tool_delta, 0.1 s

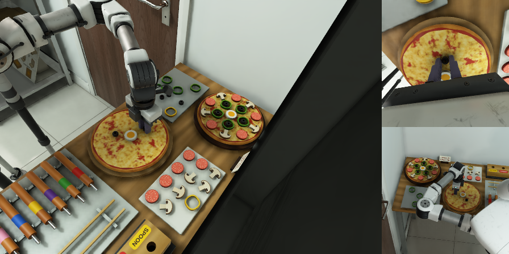R -83 630 474, -1 100 0, 75 1 -66, 19. Base. Camera 674, 9 79 61, 99 -11 0

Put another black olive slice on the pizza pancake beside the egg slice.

R500500500500500500507 B500500500
